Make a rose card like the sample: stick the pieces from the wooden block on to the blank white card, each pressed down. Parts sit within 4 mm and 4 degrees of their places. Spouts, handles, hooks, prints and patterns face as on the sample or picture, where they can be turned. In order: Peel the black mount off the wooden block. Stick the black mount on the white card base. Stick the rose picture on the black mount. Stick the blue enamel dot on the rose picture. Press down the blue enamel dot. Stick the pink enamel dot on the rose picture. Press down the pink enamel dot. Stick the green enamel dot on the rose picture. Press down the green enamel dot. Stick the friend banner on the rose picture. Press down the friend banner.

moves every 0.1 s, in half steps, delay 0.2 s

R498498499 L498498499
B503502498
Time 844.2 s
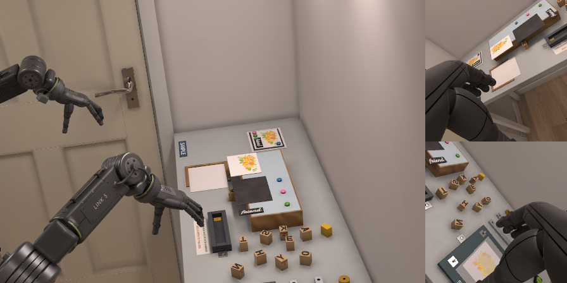C527 R456717579500600500595500532081t513490603i518589604m503590605r489590602l476588586e394689509 L389700684500600500405500468081t513510603i518411604m503410605r489410602l476412586e298687678

B510507494
B520513487
L503504505 B531519481
B540525476
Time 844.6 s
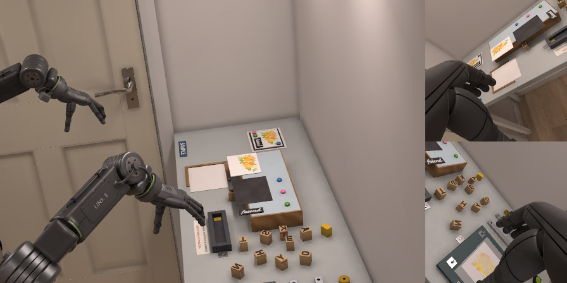C527 R458716580500600500595500530081t513490603i518589604m503590605r489590602l476588586e396689512 L393700686500600500405500469081t513510603i518411604m503410605r489410602l476412586e303687682

R503502503 B546529473
B550532469
B553533467
B554534467
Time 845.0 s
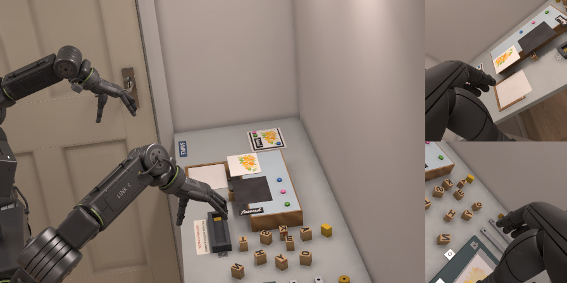C527 R474717586500600500597500522081t513490603i518589604m503590605r489590602l476588586e405689523 L418700698500600500403500477081t513510603i518411604m503410605r489410602l476412586e327687701

L499498498 B553533468
B549531470
B543527473
B536523478
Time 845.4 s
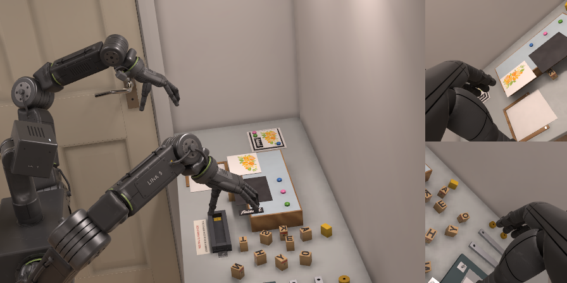C527 R492717592500600500599500513081t513490603i518589604m503590605r489590602l476588586e416689535 L447701708500600500401499487081t513510603i518411604m503410605r489410602l476412586e356687720

B527517483
B518511489
hold
hold
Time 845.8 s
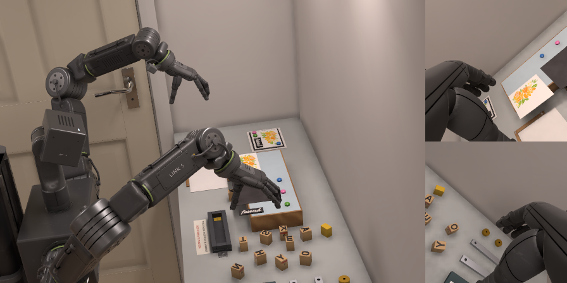C527 R502717594500600500600500507081t513490603i518589604m503590605r489590602l476588586e423689541 L463701712499600500400499493081t513510603i518411604m503410605r489410602l476412586e373687729

hold
hold
hold
hold
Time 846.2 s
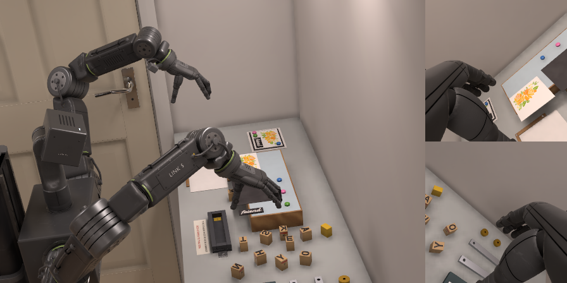C527 R501716593500600500600500507081t513490603i518589604m503590605r489590602l476588586e423689541 L462700712500600500400500493081t513510603i518411604m503410605r489410602l476412586e373687729

hold
hold
hold
hold
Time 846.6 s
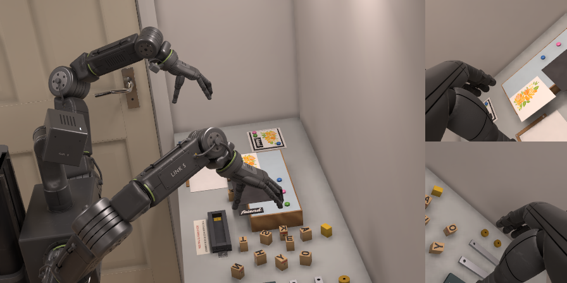C527 R501717593500600500600500507081t513490603i518589604m503590605r489590602l476588586e423689541 L463700712500600500400500493081t513510603i518411604m503410605r489410602l476412586e374687729

hold
R498496499 L498496499
R498490499e502492501 L496490499e502490501
R498482499e502482501 L498482499e502482501
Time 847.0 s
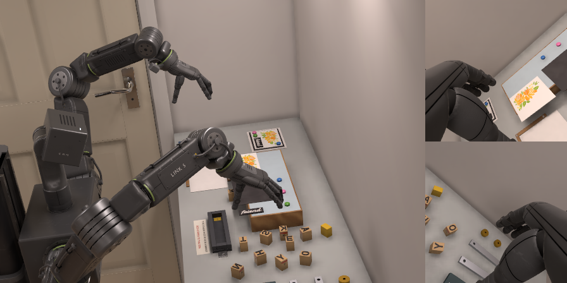C527 R501717593500600500600500507081t513490603i518589604m503590605r489590602l476588586e423689541 L463700712500600500400500493081t513510603i518411604m503410605r489410602l476412586e374687729

R498472499e500472500 L498472499e502472501
R496466499e500466500 L498464499e502464501
R496456499e500458500 L496456499e500456500
R499450498e502452501 L497450497e502450499
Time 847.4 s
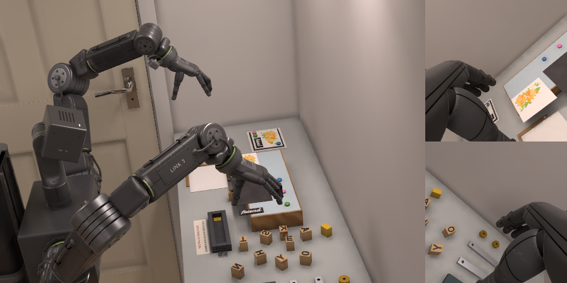C527 R501712594500600500600500507081t513490603i518589604m503590605r489590602l476588586e423685541 L463696712500600500400500493081t513510603i518411604m503410605r489410602l476412586e374683729

R499442498e501448502 L499442498e503446497
R498436499e503446505 L498436499e505444495
R498436499e501446504 L498436499e505444497
R498442499e501448502 L498442499e502446499
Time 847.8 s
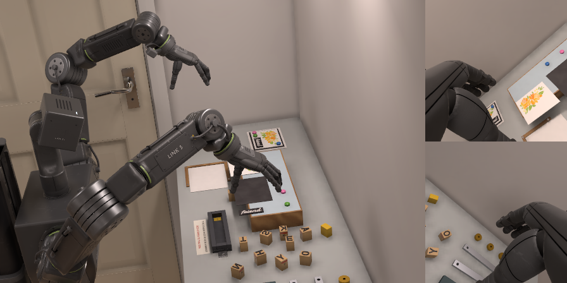C527 R501703593500600500600500507081t513490603i518589604m503590605r489590602l476588586e423676542 L463686712500600500400500493081t513510603i518411604m503410605r489410602l476412586e374674729

R498448499e502448501 L498448499e502448501
R498446499e502448501 L498446499e502448501
R498446499e502448501 L496446499e502446501
R498444499e502448501 L496444499e501446498
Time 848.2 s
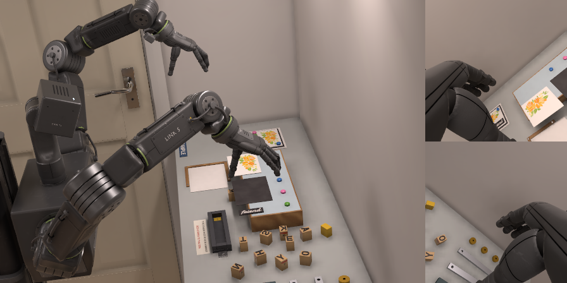C527 R501693593500600500600500507081t513490603i518589604m503590605r489590602l476588586e423667542 L463677712500600500400500493081t513510603i518411604m503410605r489410602l476412586e374664729

R496448499e500448500 L496448499e500448500
R497450497e500450500 L498450499e502448501
R499448498e500450500 L498448499e502448501
R498448499e502450501 L498448499e502448501
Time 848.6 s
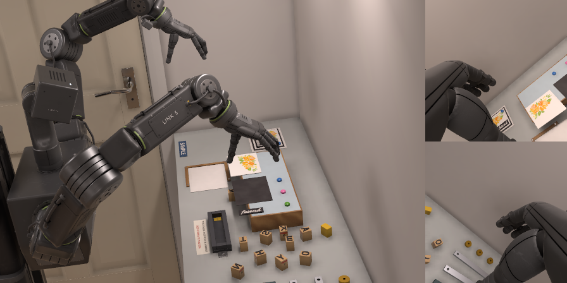C527 R501684593500600500600500507081t513490603i518589604m503590605r489590602l476588586e423658542 L463668712500600500400500493081t513510603i518411604m503410605r489410602l476412586e374655729

R498446499e501448502 L499446498e502446499
R498448499e502448501 L499446498e502448499
R498448499e502448501 L496448499e502448501
R496446499e502448501 L496446499e502448501
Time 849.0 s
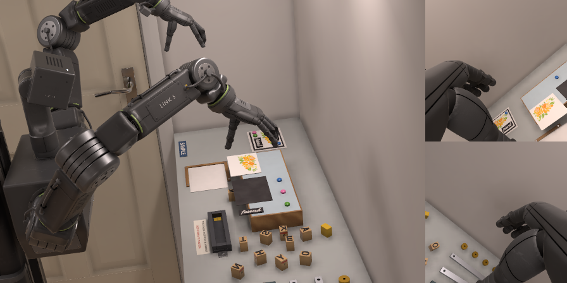C527 R501675593500600500600500507081t513490603i518589604m503590605r489590602l476588586e423649542 L463658712500600500400500493081t513510603i518411604m503410605r489410602l476412586e374646728

R496446499e502448501 L496446499e502448501
R496448499e500448500 L498448499e502448499
R499450498e502450501 L498450499e502448499
R499450498e502450501 L498450499e500448500
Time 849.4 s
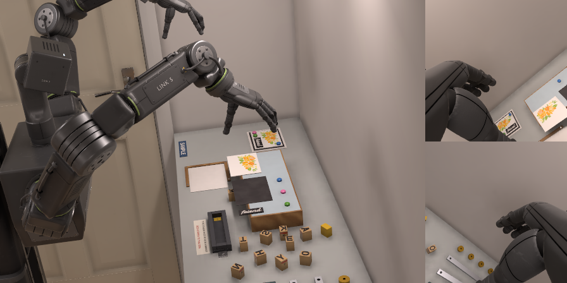C527 R501666594500600500600500507081t513490603i518589604m503590605r489590602l476588586e423640542 L463649712500600500400500493081t513510603i518411604m503410605r489410602l476412586e374637729

R499446498e502448501 L497446497e502448501
R498444499e501448502 L497444497e502446499
R496446499e501448502 L496448499e502448499
R496450499e502450501 L498450499e502450501
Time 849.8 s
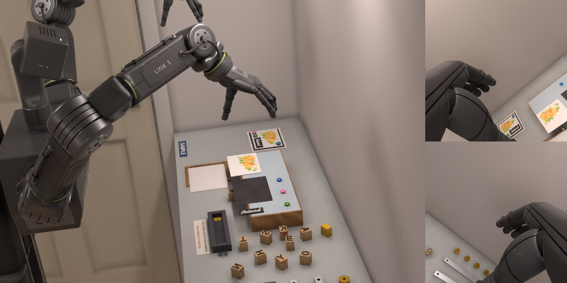C527 R501657593500600500600500507081t513490603i518589604m503590605r489590602l476588586e423631542 L463640712500600500400500493081t513510603i518411604m503410605r489410602l476412586e374628729

R496450499e502450501 L498450499e502450501
R498450499e502450501 L498448499e502448501
R498446499e501448502 L498446499e502446499
R498446499e502448501 L496446499e502448499
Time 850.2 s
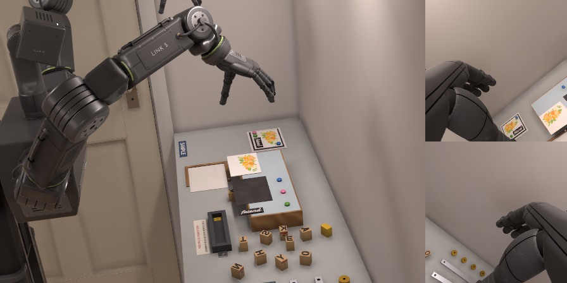C527 R501648593500600500600500507081t513490603i518589604m503590605r489590602l476588586e423622542 L463632712500600500400500493081t513510603i518411604m503410605r489410602l476412586e374619729

R496446499e502448501 L496446499e502448499
R496448499e502450501 L496448499e502448501
R496450499e502450501 L497448497e502448501
R499450498e502450501 L499450498e502448501
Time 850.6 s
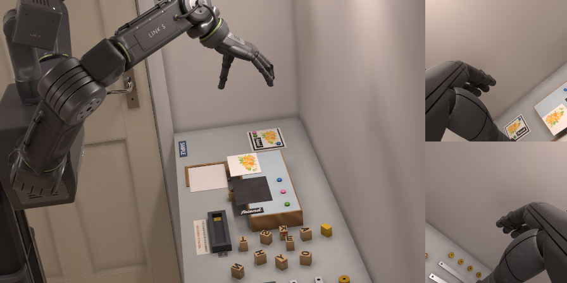C527 R501639594500600500600500507081t513490603i518589604m503590605r489590602l476588586e423613542 L463623712500600500400500493081t513510603i518411604m503410605r489410602l476412586e374610729

R499448498e501448502 L499448498e502448499
R499448498e501448502 L498448499e502448499
R496450499e502450501 L496450499e500450500
R496458499e502452499 L496458499e499452504
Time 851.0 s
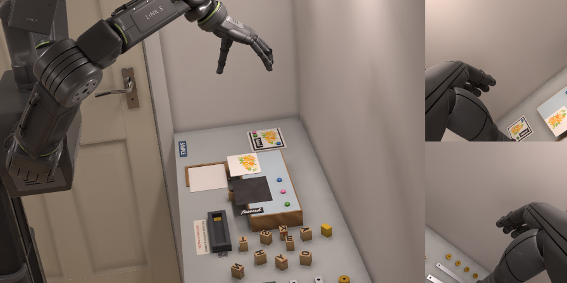C527 R501630593500600500600500507081t513490603i518589604m503590605r489590602l476588586e423604542 L463614712500600500400500493081t513510603i518411604m503410605r489410602l476412586e374601728

R496466499e503458497 L496466499e499460504
R498476499e502470499 L496476499e499470502
R498484499e502484501 L498484499e502484501
hold
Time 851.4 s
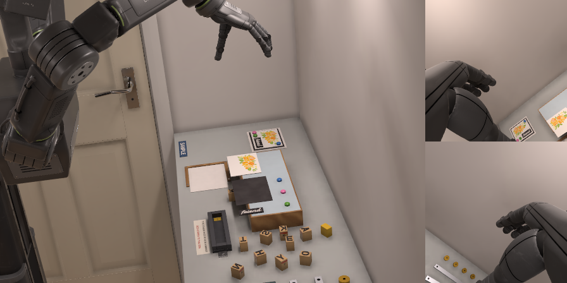C527 R501624593500600500600500507081t513490603i518589604m503590605r489590602l476588586e423596541 L463608712500600500400500493081t513510603i518411604m503410605r489410602l476412586e373594729

hold
hold
hold
L496498499
L497504503498500499500
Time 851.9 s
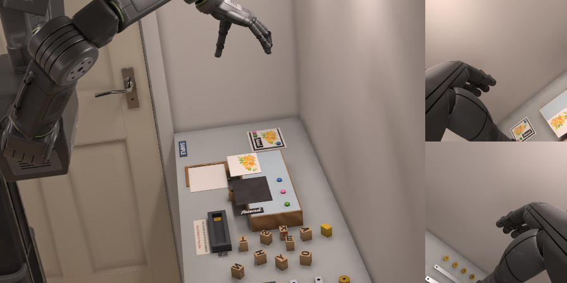C527 R501623594500600500600500507081t513490603i518589604m503590605r489590602l476588586e423596541 L463607712500600500400500493081t513510603i518411604m503410605r489410602l476412586e374593729

L499518510493500502500
L501534519487500503500
L501554527480500505500
L501574534475502508500
L503596536468502510500
